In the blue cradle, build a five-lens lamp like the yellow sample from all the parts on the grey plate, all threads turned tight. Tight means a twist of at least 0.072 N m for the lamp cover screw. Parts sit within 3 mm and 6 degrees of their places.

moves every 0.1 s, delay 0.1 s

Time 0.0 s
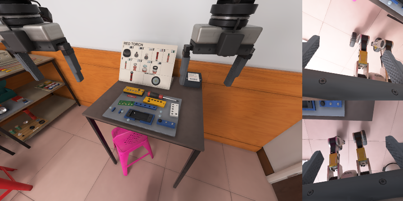C541 R534538311500600500600500494110e597496277 L433538316500600500600500494110e390485258

hold
B503500494
B510500480
B519499462
L502501502 B526499448
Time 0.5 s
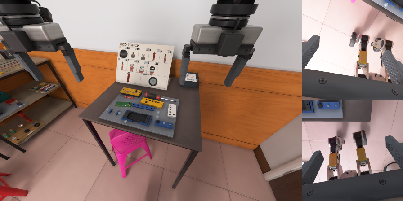C541 R534538311500600500600500494110e596496278 L433538316500600500600500494110e390485256

R502501501 B529499441
L501500501 B529499442
B525498450
B518499464
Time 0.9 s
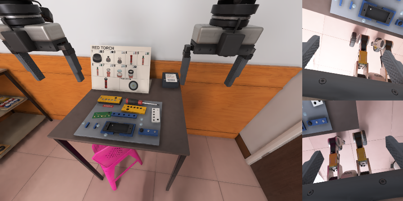C541 R535538311500600500600500494110e596496277 L434538317500600500600500494110e389484255

B509500482
L498499498
R498499499
L499500499
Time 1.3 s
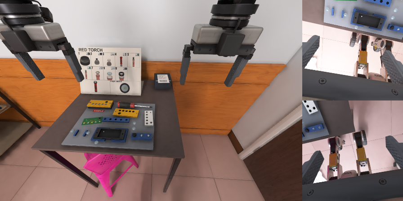C541 R535538311500600500600500494110e597496277 L433538317500600500600500494110e391484259

hold
hold
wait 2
L497500500500499500500
L492499501501498500500
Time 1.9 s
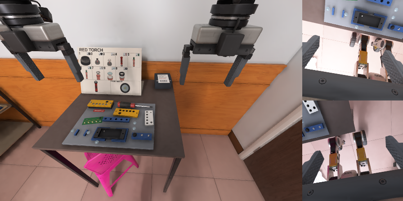C541 R534538311500600500600500494110e597496277 L433538316500600500600500494110e390485258

L486499501502496500500
L479499501502493499500e491505489
L473499501503491499500e489506485
L468500501503490499500e487510483
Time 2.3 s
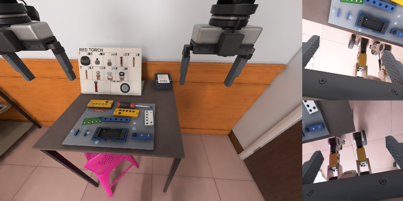C541 R534538311500600500600500494110e597496277 L426538317501600503600499502110e387486255

L464503499503489498500e485514482
L461506497503487497500e483518480
L460510496502486496500e483521480
L461515495502487496500e483525481
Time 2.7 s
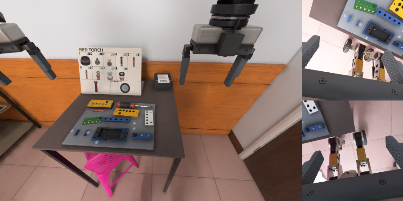C541 R534538311500600500600500494110e597496277 L409539316504600508598494521110e380493247

L463520494501488495500e483531483
L468526494500488494500e485534487
L474531496499489494500
L481535498498491494500
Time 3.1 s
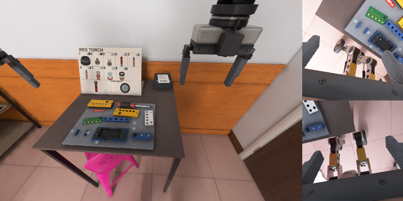C541 R534538311500600500600500494110e597496277 L394549314511599510591486538110e373506239

L490539501497494494500e492540502
L500541504497497494500e494541507
L509540508496499494500
L517537512496501496500e501538521
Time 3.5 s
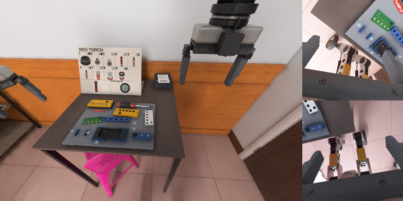C541 R534538311500600500600500494110e597496277 L391566315521598508586478546110e369524240

L524536515496503497500e505533526
L529530518497505499500e508528528
L533525519498507501500e511523532
L535520519498508502500e513517533
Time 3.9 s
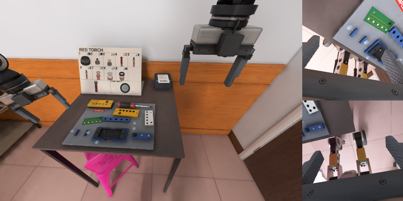C541 R534538311500600500600500494110e597496277 L402581322524597501588478542110e371539251

L535515519499509504500e514511532
L533510518500509505500e515507531
L531506517501509506500e515502529
L528503516501508507500e515498527
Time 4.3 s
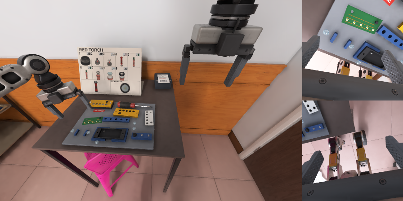C541 R534538311500600500600500494110e597496277 L418587330518598496594484530110e378545266

L524500515502507507500e515496525
L520499513502507507500e513495520
L517498511502506506500e512493518
L514497509502505505500e510494514
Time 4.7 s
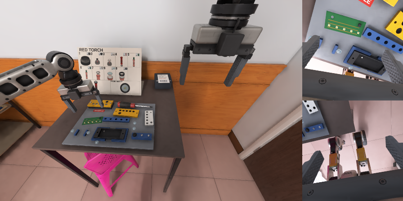C541 R534538311500600500600500494110e596496277 L427588336507600497598493520110e384543277

L510497507502504504500e508497510
L506498504502502503500e505498506
L503499502501501502500e502497503
L501500501
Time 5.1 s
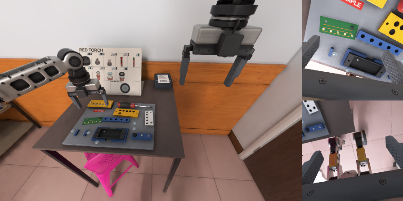C541 R534538311500600500600500494110e597496277 L431587339501600500599499514110e388542282

hold
hold
R506500493 L500507500500500500460
R513500485 L500515500500500500460
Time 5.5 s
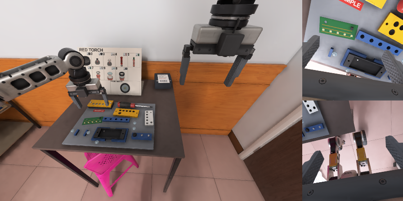C541 R535538311500600500600500494110e597496277 L432587339500600500599500514110e388541282

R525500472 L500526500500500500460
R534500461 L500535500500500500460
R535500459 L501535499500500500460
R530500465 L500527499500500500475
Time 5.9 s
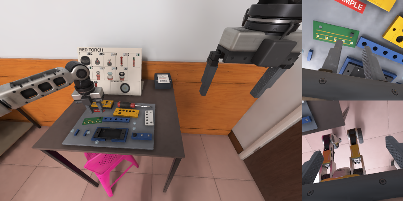C541 R546538297500600501600500494110e607499267 L432599339500600500599500514025e389545282

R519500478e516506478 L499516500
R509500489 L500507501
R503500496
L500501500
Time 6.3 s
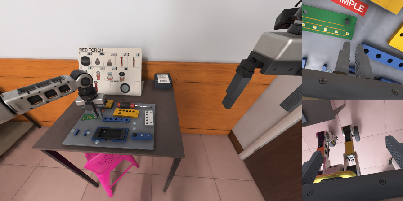C541 R554538289500600500600500494110e616502257 L432606339500600500599500514011e389548281

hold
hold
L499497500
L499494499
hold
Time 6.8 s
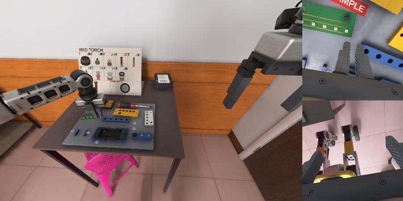C541 R554538289500600500600500494110e616502257 L432606339500600500599500514011e389548281

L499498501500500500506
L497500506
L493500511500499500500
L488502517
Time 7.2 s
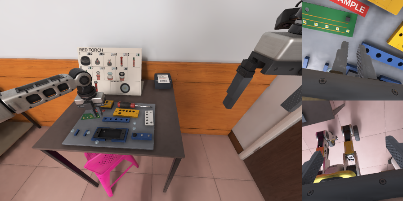C541 R554538289500600500600500494110e616502257 L431604340500600500599500514017e389547282

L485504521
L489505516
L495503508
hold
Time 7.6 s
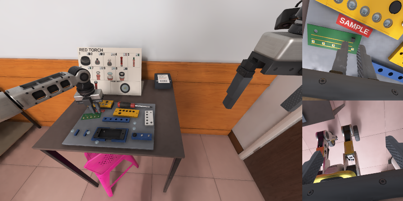C541 R554538289500600500600500494110e616502257 L425606348500600499599500515017e392548284

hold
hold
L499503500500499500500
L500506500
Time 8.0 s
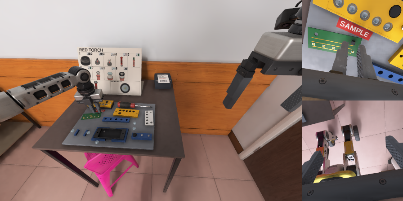C541 R554538289500600500600500494110e616502257 L425606348500600500599500515017e392548284

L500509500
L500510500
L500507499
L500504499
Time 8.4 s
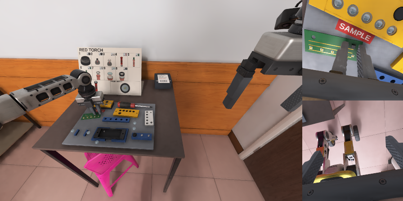C541 R554538289500600500600500494110e616502257 L425610348500600500599500515017e393549284

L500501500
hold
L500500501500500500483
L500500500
